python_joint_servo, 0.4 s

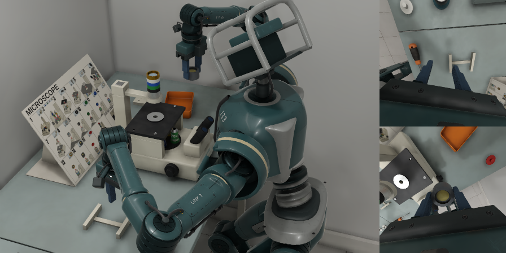R joints 129 63 -94 120 -59 107 -98, 326 -256 277, 1 -1 -100, -36 -93 1, 49. L joints 116 78 -98 126 -75 101 122, 333 318 176, 1 0 -100, 95 -30 0, 48. Torso joints 293. Base. Camera -217 1270 1161, 28 -78 -56, -94 -33 -1
right.servo_j([2.249, 1.097, -1.634, 2.101, -1.033, 1.874, -1.702])
right.gripper.move(0.049)
left.servo_j([2.033, 1.361, -1.715, 2.207, -1.314, 1.758, 2.129])
left.gripper.move(0.048)
torso.move(0.293)
base.move(0.000, 0.000, 0.000)

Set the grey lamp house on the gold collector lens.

right.servo_j([2.340, 0.776, -1.655, 1.790, -0.937, 1.878, -1.806])
right.gripper.move(0.039)
left.servo_j([2.032, 1.363, -1.715, 2.208, -1.314, 1.757, 2.128])
